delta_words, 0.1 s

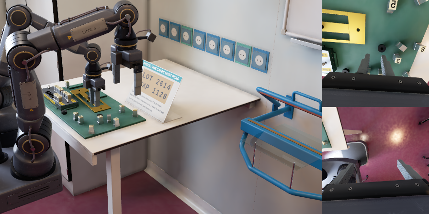R -100 481 1239, 0 100 0, 60 0 -80, 110. L -276 739 1691, -1 100 0, 60 1 -80, 28. Base. Camera 818, 1 41 91, 100 -1 0

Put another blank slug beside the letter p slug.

L right 48 down 3 near 35 cw 21
